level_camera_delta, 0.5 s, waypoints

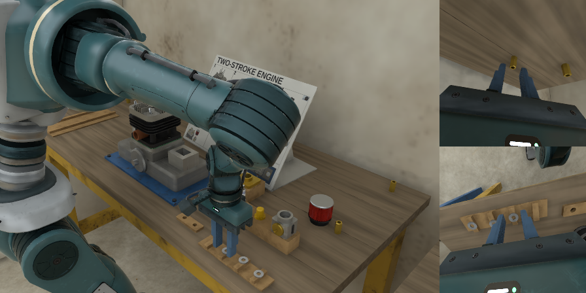R 9 584 664, 0 100 0, -69 -1 72, 31. L -263 560 1524, 17 88 44, -94 1 34, 29. Base. Camera 619, 0 46 89, 100 0 0

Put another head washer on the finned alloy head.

R500510500499499500500 L500500500 B500500500
